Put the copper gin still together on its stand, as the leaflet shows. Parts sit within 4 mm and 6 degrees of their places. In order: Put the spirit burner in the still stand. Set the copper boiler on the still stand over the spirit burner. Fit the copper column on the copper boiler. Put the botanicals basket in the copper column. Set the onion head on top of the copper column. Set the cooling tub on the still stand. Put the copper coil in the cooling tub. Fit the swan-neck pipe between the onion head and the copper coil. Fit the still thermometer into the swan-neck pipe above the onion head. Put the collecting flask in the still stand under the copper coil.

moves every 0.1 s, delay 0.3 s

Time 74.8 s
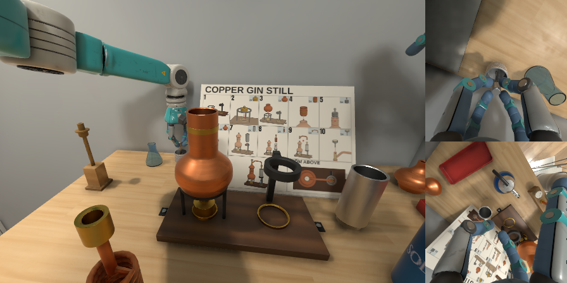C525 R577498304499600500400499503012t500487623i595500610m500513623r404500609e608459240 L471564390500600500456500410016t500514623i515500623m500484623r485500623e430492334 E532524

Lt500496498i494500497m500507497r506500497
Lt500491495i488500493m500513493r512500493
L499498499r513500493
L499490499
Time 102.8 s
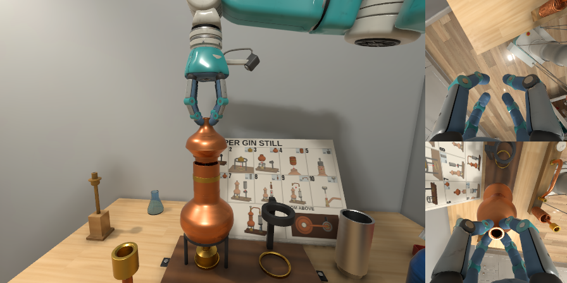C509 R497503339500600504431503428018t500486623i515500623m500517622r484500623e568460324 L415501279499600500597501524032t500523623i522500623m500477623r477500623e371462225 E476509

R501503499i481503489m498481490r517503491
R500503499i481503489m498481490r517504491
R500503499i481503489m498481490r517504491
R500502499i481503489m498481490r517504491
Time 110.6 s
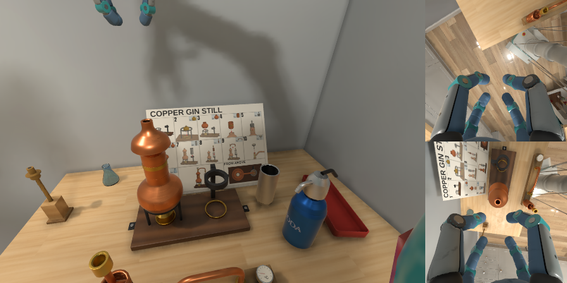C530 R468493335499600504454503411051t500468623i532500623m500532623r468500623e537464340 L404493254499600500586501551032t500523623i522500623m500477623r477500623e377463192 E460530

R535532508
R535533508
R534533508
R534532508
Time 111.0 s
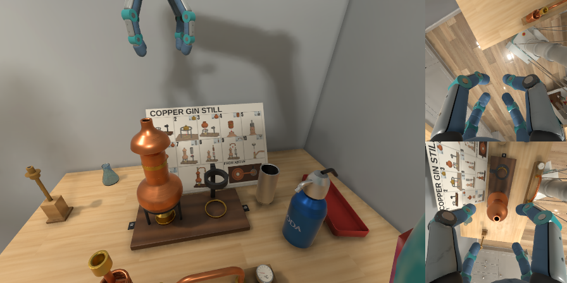C531 R480504338499600504454503411084t500451623i548500623m500549623r451500623e552464343 L404493254499600500586501551032t500523623i522500623m500477623r477500623e377463192 E460530

R535532508499500500500
R535533507
R534533508499499499500
R534532508
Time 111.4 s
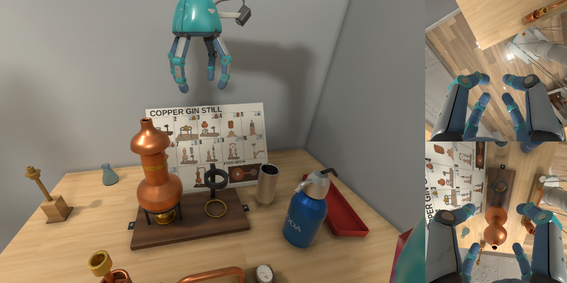C531 R494520342499600503454503411085t500451623i549500623m500549623r451500623e568471344 L404493254499600500586501551032t500523623i522500623m500477623r477500623e377463192 E460530

R534532508
R534532508
R535532508
R535533508499500500500
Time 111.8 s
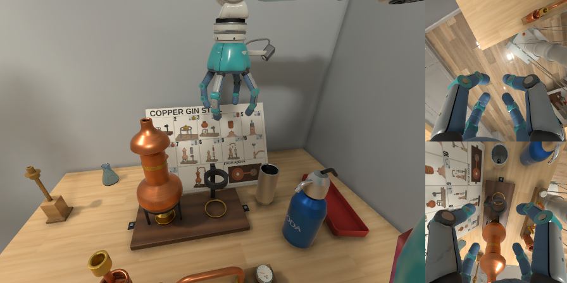C531 R509535346500600502455501411085t500451623i549500623m500549623r451500623e582475341 L404493254499600500586501551032t500523623i522500623m500477623r477500623e377463192 E460530

R535533508
R534532509
R532533508
R529532507
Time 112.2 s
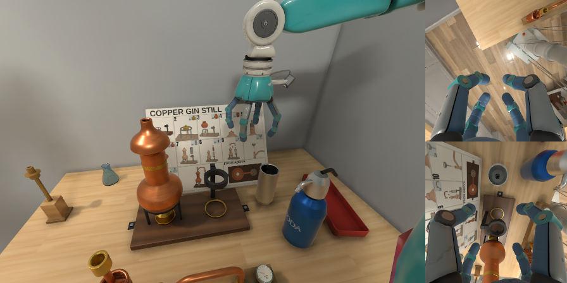C531 R524550350500600501455501411085t500451623i549500623m500549623r451500623e594477336 L404493254499600500586501551032t500523623i522500623m500477623r477500623e376463192 E460530

R522529505
R515525503500500499500
R508520501
R503514500500500500500
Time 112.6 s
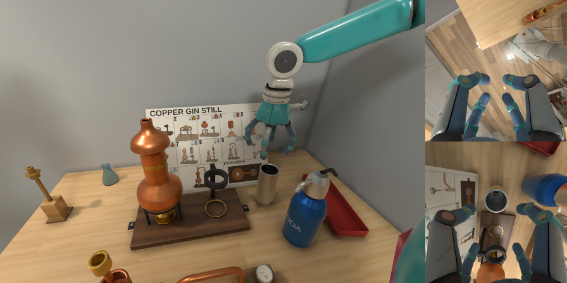C531 R538565354500600500455500411085t500451623i549500623m500549623r451500623e601479332 L404493254499600500586501551032t500523623i522500623m500477623r477500623e376463192 E460530

R501507499
hold
hold
hold
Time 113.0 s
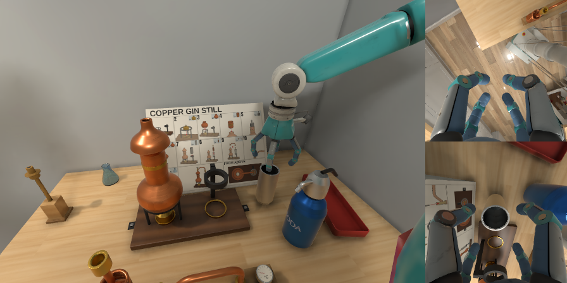C531 R542575355501600500455500411085t500451623i549500623m500549623r451500623e601483332 L404493254499600500586501551032t500523623i522500623m500477623r477500623e377463192 E460530

hold
R500498500
R499498500
hold
R500499500
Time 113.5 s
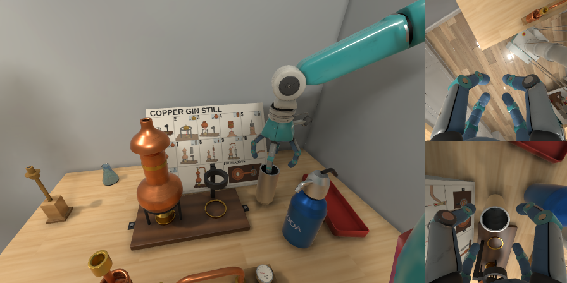C531 R543575355500600500455500411085t500451623i549500623m500549623r451500623e601484332 L404493254499600500586501551032t500523623i522500623m500477623r477500623e376463192 E460530

hold
hold
R500507499t500504500i496500500m500496500r504500500
R500515500t500505500m500495500r505500500
R501520500i495500500r505500500
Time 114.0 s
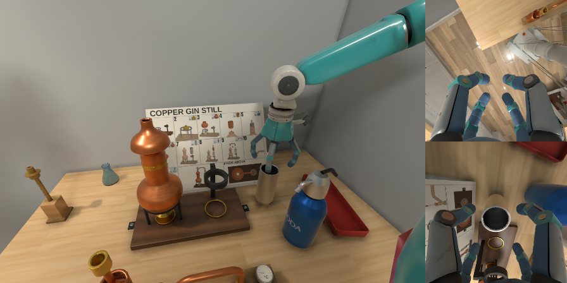C531 R542575355500600500454500411085t500451623i549500623m500549623r451500623e601484332 L404493254499600500586501551032t500523623i522500623m500477623r477500623e376463192 E460530

R501520500t500504500i495500500m500495500r505500500
R501517500m500496500r504500500
R501512500t500508498i489500498m500488498r512500498
R500506500t500503499i496500499m500496499r504500499
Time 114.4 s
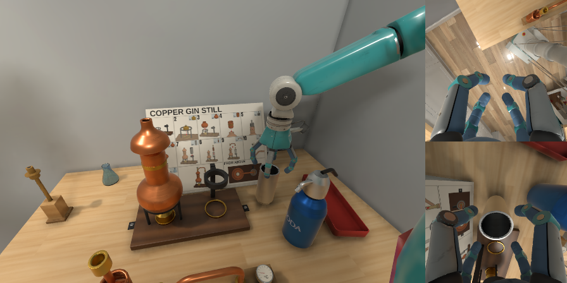C531 R542582355500600500454500411076t500456623i545500623m500545623r455500623e599488332 L404493254499600500586501551032t500523623i522500623m500477623r477500623e376463192 E460530

R500501499t500499500i502500500m500501500r498500500
Rr495500501
hold
Rt500504500i495500500m500496500r504500500
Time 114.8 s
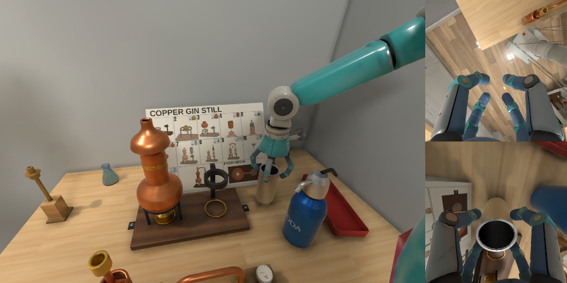C531 R542587355500600500454500411063t500461622i537500622m500537622r463500622e598492332 L404493254499600500586501551032t500523623i522500623m500477623r477500623e376463192 E460530

Rt500505500i495500500r505500500
Rt500505500i495500500m500495500r505500500
Rt500505500i495500500m500495500r505500500
Rt500505500i495500500m500495500r505500500
Rt500505500i495500500m500495500r505500500
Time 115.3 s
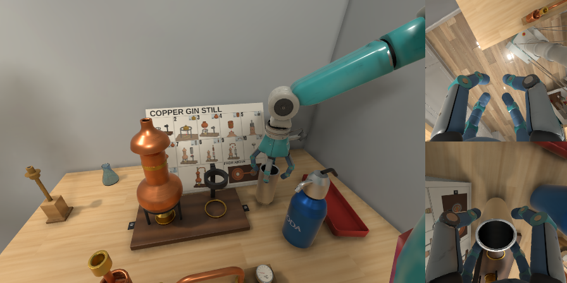C531 R542587355500600500454500411063t500462623i538500623m500538623r462500623e598492332 L404493254499600500586501551032t500523623i522500623m500477623r477500623e376463192 E460530

Rt500502500i495500500m500501500r500500501
Rt500503499i495500499m500495499r505500499
Rt500507498i489500497m500488497r512500497
Rt500512496i484500494m500481494r518500494
R500497499i483500494
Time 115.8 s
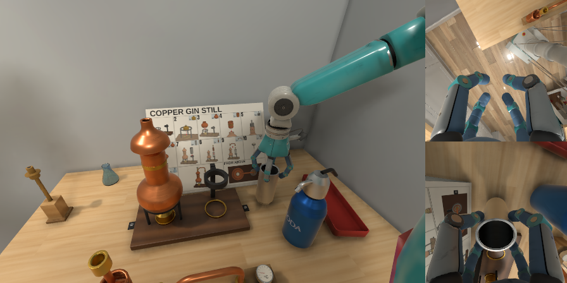C531 R542587355500600500454500411053t500467623i533500623m500534623r466500623e598492332 L404493254499600500586501551032t500523623i522500623m500477623r477500623e376463192 E460530

R500490499m500483495
R500481500i484500495
R499471499500501500500
R498463499500503500500
R496456498500505500500
R493452497500507500500
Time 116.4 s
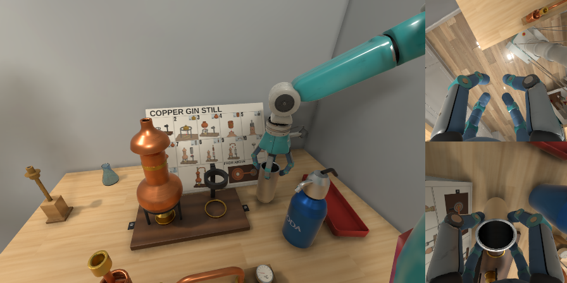C531 R542584355500600500454500411051t500468623i532500623m500533623r467500623e599489332 L404493254499600500586501551032t500523623i522500623m500477623r477500623e376463192 E460530

R490450495500508500500
R485450494500509500500
R477454492500509500500
R469461490500508500500
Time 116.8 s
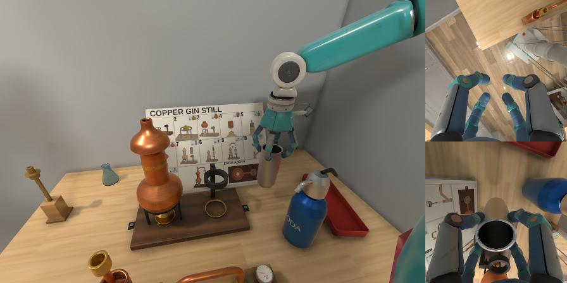C531 R540566354501600500448501414051t500468623i532500623m500533623r467500623e602479332 L404493254499600500586501551032t500523623i522500623m500477623r477500623e376463192 E460530

R461472487500508501500
R455483485500508501500
R454491485500508500500e461514516
R455496486500508500500e459513514
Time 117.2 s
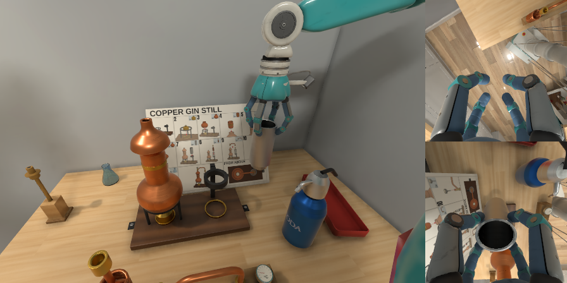C531 R531546351501600500438501422051t500468623i532500623m500533623r467500623e599474334 L404493254499600500586501551032t500523623i522500623m500477623r477500623e376463192 E460530

R462502487500505500500
R471508489500502500500
R483511494500501501500
R493511497
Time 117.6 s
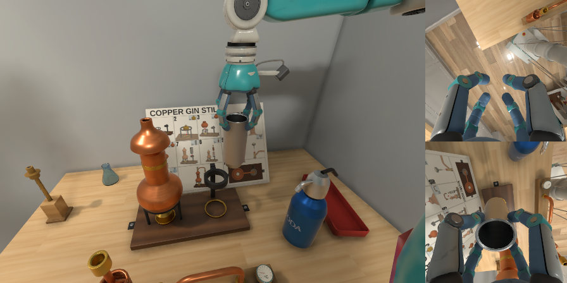C531 R511542345500600500428500430051t500468623i532500623m500533623r467500623e583479340 L404493254499600500586501551032t500523623i522500623m500477623r477500623e377463192 E460530

R499506498
hold
hold
hold
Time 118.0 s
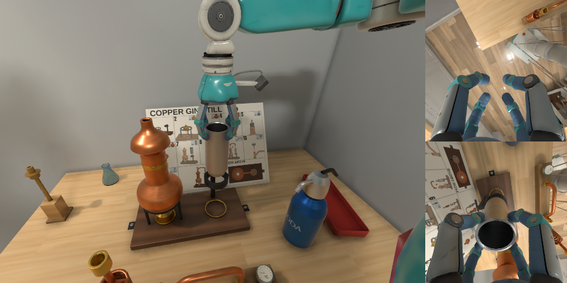C531 R502547342500600500427500432051t500468623i532500623m500533623r467500623e575484342 L404493254499600500586501551032t500523623i522500623m500477623r477500623e377463192 E460530

R501499500
R501501500
R501503499500500499500
R500503498
R500503499
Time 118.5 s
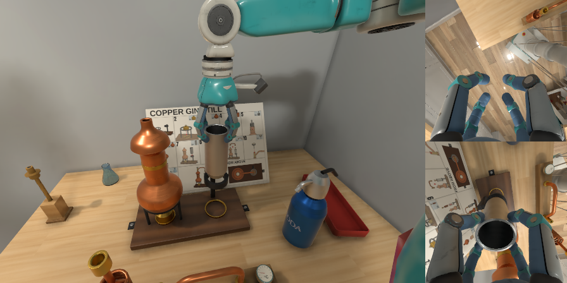C531 R502547342500600500427500432051t500468623i532500623m500533623r467500623e575485341 L404493254499600500586501551032t500523623i522500623m500477623r477500623e377463192 E460530

R501504499
R501504499
R501503499
R500503500
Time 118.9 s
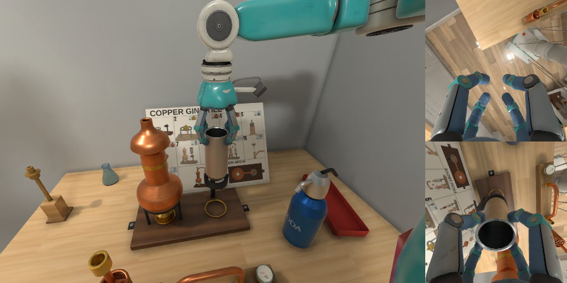C531 R502549342501600500427500432051t500468623i532500623m500533623r467500623e574486341 L404493254499600500586501551032t500523623i522500623m500477623r477500623e377463192 E460530

R500504500
R501504499
R501503499
R501503499
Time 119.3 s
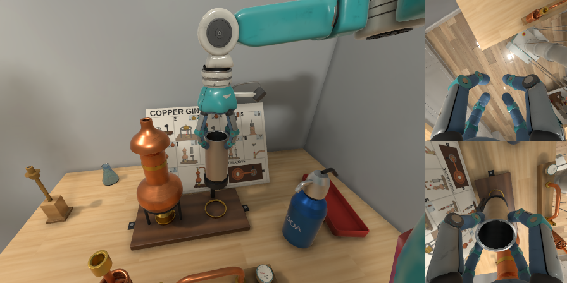C531 R502552342501600500427500432051t500468623i532500623m500533623r467500623e574487341 L404493254499600500586501551032t500523623i522500623m500477623r477500623e377463192 E460530

hold
R501498499
hold
hold
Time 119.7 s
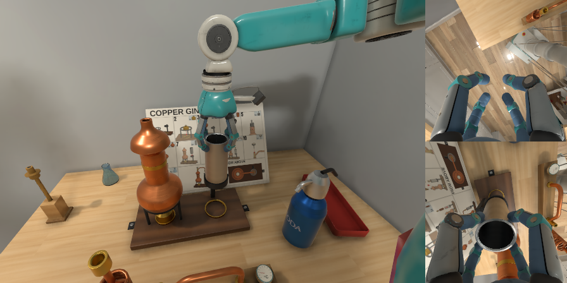C531 R502554342500600500427500432051t500468623i532500623m500533623r467500623e574488341 L404493254499600500586501551032t500523623i522500623m500477623r477500623e376463192 E460530

hold
hold
hold
Rt500507498i489500497m499488497r512500497
Rt500502499i497500499m500496499r504500499
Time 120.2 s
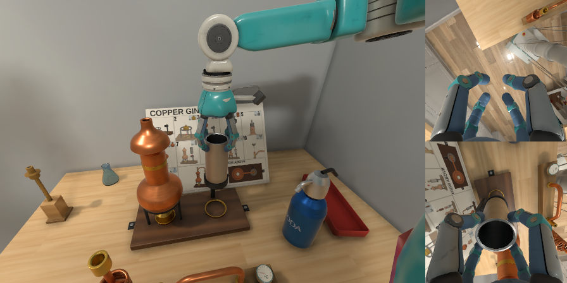C531 R502553342501600500427500432051t500468623i532500623m500533623r467500623e574488341 L404493254499600500586501551032t500523623i522500623m500477623r477500623e377463192 E460530

Rt500499500i501500500m500501500r499500500
Rt500498500i502500500m500502500r498500500
Rt500497500i503500500m500503500r497500500
Rt500496500i505500500m500504500r496500500
Rt500490500i510500500m500510500r490500500
Ri509500500
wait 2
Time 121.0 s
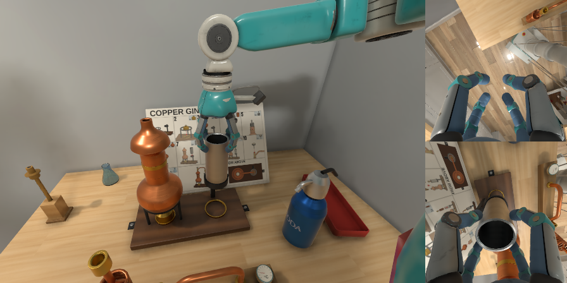C531 R502553342501600500427500432061t500463623i537500623m500537623r463500623e574488341 L404493254499600500586501551032t500523623i522500623m500477623r477500623e377463192 E460530

hold
hold
R500491499t500505500i495500500m500495500r505500500
R500482498i496500500m500496500r504500500
R497474495t500505500i493500500m500493500r507500500
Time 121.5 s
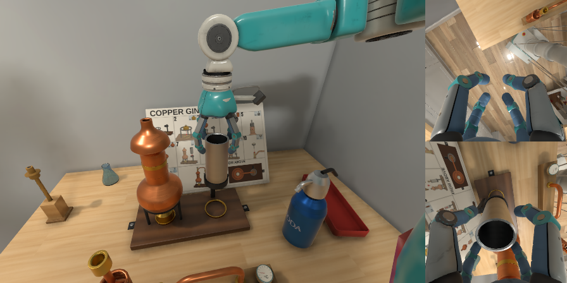C531 R502553342501600500427500432076t500455623i544500623m500545623r455500623e574488341 L404493254499600500586501551032t500523623i522500623m500477623r477500623e377463192 E460530

R493471489i497500500m500497500r503500500
R484477476t500504500i495500500m500495500r505500500
R476487464t500504500i495500500m500495500r505500500
R472494458t500501500i498500500m500498500r502500500
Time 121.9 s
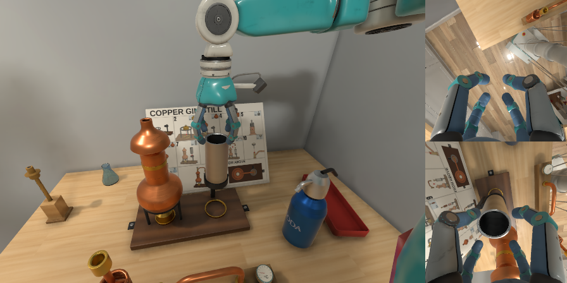C531 R501545340500600500427500432066t500461623i539500623m500540623r460500623e574485342 L404493254499600500586501551032t500523623i522500623m500477623r477500623e376463192 E460530

R471498457t500505499i492500498m500492498r509500498
R471499457t500502500i499500500m500498500r502500500
R471499457t500504500i494500499m500494499r506500499
R471500457t500500501i502500501m500502501r498500501
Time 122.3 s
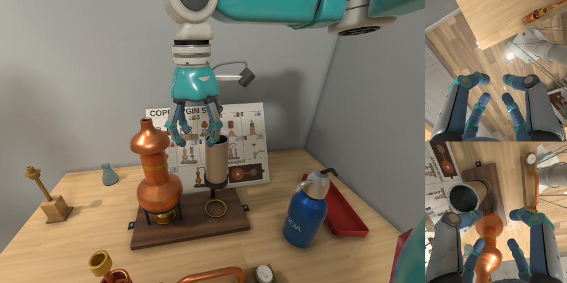C531 R490541325501600500427500432058t500464623i535500623m500536623r464500623e563486343 L404493254499600500586501551032t500523623i522500623m500477623r477500623e377463192 E460530

R471500457
R471502457500500501500
R472505458t500499500
R474510460
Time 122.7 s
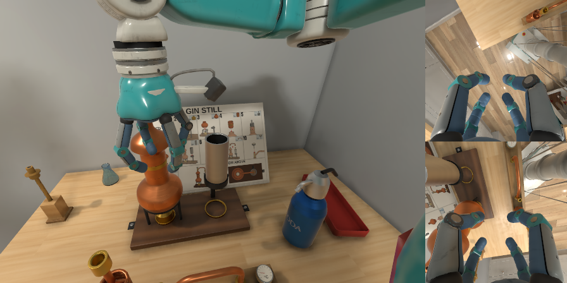C531 R477541306501600500427500432052t500467623i532500623m500532623r468500623e544490340 L404493254499600500586501551032t500523623i522500623m500477623r477500623e377463192 E460530

R476514464
R482519473
R489523483
R496520492
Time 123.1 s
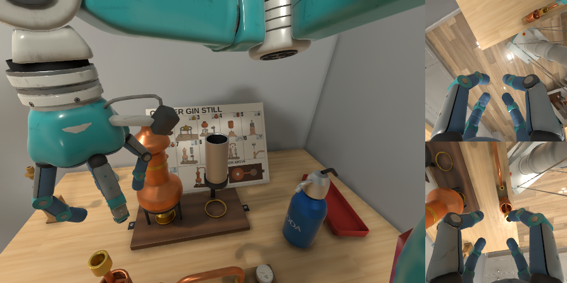C531 R465545288500600500427500432055t500466623i534500623m500534623r466500623e526495333 L404493254499600500586501551032t500523623i522500623m500477623r477500623e377463192 E460530

R499514497
R501508499
R501502499
hold
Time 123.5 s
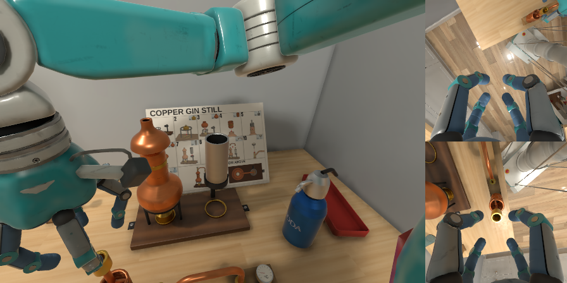C531 R461554282500600500427500432055t500466623i534500623m500534623r466500623e519500326 L404493254499600500586501551032t500523623i522500623m500477623r477500623e377463192 E460530

hold
R500505500t500505500i495500500m500495500r505500500
R501513500
R501518499t500505500i495500500m500495500r505500500
R501518499t500505500i495500500m500495500r505500500
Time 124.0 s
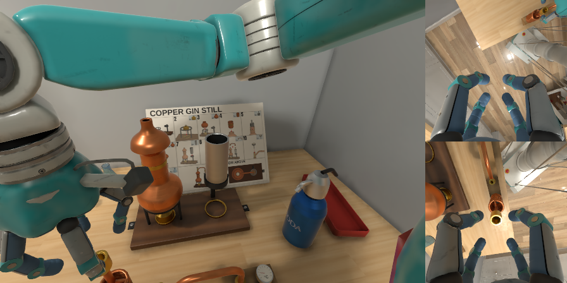C531 R461555281500600500427500432055t500466623i534500623m500534623r466500623e519501326 L404493254499600500586501551032t500523623i522500623m500477623r477500623e377463192 E460530

R501515499t500505500i495500500m500495500r505500500
R501510500t500503499i495500499m500495499r505500499
R501505499t500502500i498500500m500498500r502500500
Rt500504499i495500498m500495498r506500498
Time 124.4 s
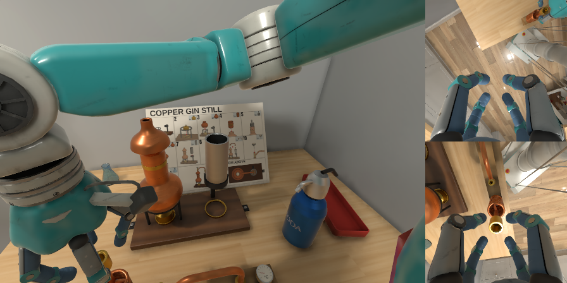C531 R461562281500600500427500432043t500472623i528500623m500529623r472500623e520505325 L404493254499600500586501551032t500523623i522500623m500477623r477500623e377463192 E460530

Rt500499500i501500500m500501500r500500501
Rt500499501i501500501m500501501r499500501
Rt500503501i498500501m500498501r502500501
Rr505500500
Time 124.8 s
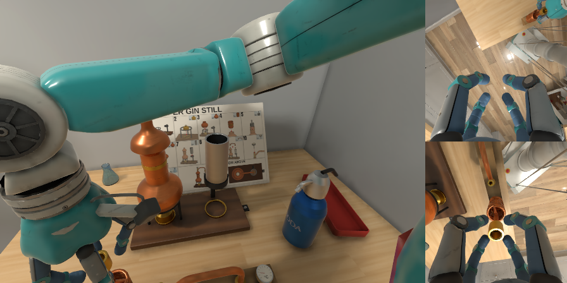C531 R461566281500600500427500432034t500476623i524500623m500524623r476500623e520506324 L404493254499600500586501551032t500523623i522500623m500477623r477500623e377463192 E460530

Rt500506500i495500500m500495500r506500500
Rt500506500i495500500m500495500r506500500
Rt500506500i495500500m500495500r506500500
Rt500506500i495500500m500495500r506500500
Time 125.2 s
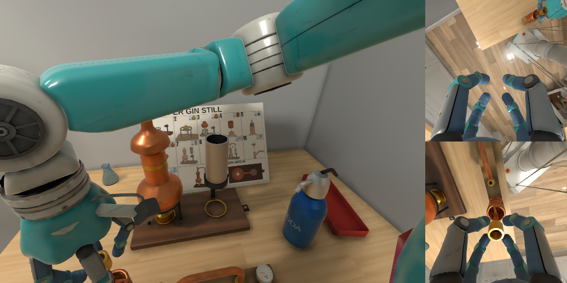C531 R461566281500600500427500432030t500479623i522500623m500522623r479500624e520506324 L404493254499600500586501551032t500523623i522500623m500477623r477500623e377463192 E460530

Rt500501499i495500500m500499500r502500499
Rt500505497i494500497m500493497r508500496
Rt500511494i486500492m500485492r516500491
Rt500515492i481500488m500479488r522500487
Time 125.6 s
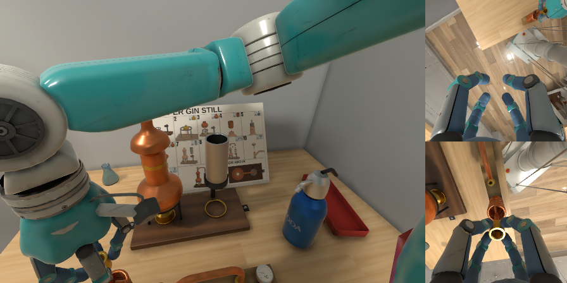C531 R461566281500600500427500432021t500484624i518500624m500519624r483500625e520506324 L404493254499600500586501551032t500523623i522500623m500477623r477500623e377463192 E460530

R500497500t500511495i484500492m500483492r518500491
R500490500m500484492r517500491e498492503
R500480499
R501471499t500511494i485500492
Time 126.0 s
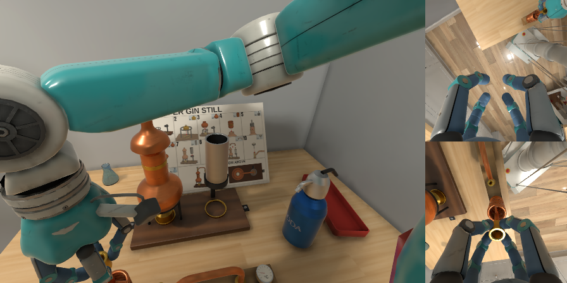C531 R461566281500600500427500432018t500486623i516500622m500517623r485500623e520506324 L404493254499600500586501551032t500523623i522500623m500477623r477500623e377463192 E460530

R502462501i484500491m500483491r518500490
R507458509t500513493i482500490m500481490r520500489
R513456518t500515492i480500488m500479488r522500487
R519458525t500515491i479500488m500478487r523500486
